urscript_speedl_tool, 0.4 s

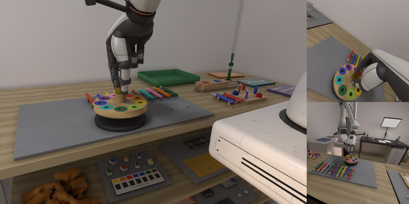R -84 156 549, 0 100 2, -43 -2 90, 10, tips 19 44 177, 26 87 179, 9 63 99, -14 59 89, -30 58 80. Base. Camera 273, 2 35 94, 100 -4 0

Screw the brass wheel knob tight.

speedl(in_tool([0.000, 0.000, 0.000, 0.00, 0.00, 0.00]), a=5)
rq_move(227)
set_thumb([-0.002, -0.041, 0.005])
set_index([-0.010, 0.041, 0.007])
set_middle([0.000, 0.000, 0.000])
set_ring([0.000, 0.000, 0.000])
set_little([0.000, 0.000, 0.000])
set_base([0.000, 0.000, 0.000])
